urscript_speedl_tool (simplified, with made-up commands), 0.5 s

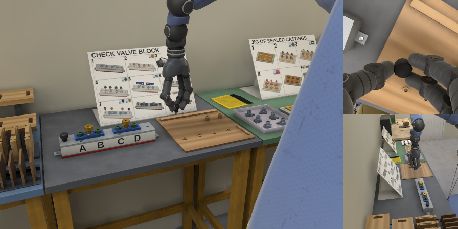R 17 411 1052, 1 100 1, 69 -1 73, 15, tips 0 -20 176, 15 19 178, -15 17 178. Camera 520, 0 39 92, 100 0 0

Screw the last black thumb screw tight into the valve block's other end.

speedl(in_tool([0.055, -0.160, 0.005, 0.00, 0.00, -1.20]), a=5)
rq_move(254)
set_thumb([0.000, 0.000, 0.000])
set_index([0.000, 0.000, 0.000])
set_middle([0.000, 0.000, 0.000])
